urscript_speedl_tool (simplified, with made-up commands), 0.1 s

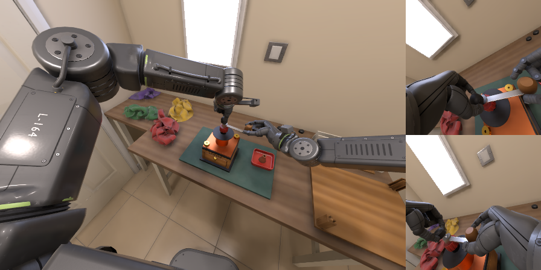R 169 347 387, -85 36 38, 41 0 91, 18, tips 13 18 104, 13 61 105, 5 36 62, -8 34 56, -18 33 50. L 85 329 420, 0 100 0, -7 0 -100, 12, tips 13 -22 104, 13 -55 105, 6 -38 53, -8 -36 47, -18 -35 43. Base. Camera 576, 0 70 71, 100 0 0

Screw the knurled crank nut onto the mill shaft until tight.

right: speedl(in_tool([0.000, 0.000, 0.000, 0.00, 0.00, 0.00]), a=5)
right: rq_move(197)
right: set_thumb([0.000, 0.000, 0.000])
right: set_index([0.000, 0.000, 0.000])
right: set_middle([0.000, 0.000, 0.000])
right: set_ring([0.000, 0.000, 0.000])
right: set_little([0.000, 0.000, 0.000])
left: speedl(in_tool([-0.012, -0.003, 0.000, 0.00, 0.00, 0.00]), a=5)
left: rq_move(255)
left: set_thumb([0.000, 0.000, 0.000])
left: set_index([0.000, 0.000, 0.000])
left: set_middle([0.000, 0.000, 0.000])
left: set_ring([0.000, 0.000, 0.000])
left: set_little([0.000, 0.000, 0.000])
set_base([0.000, 0.000, 0.00])
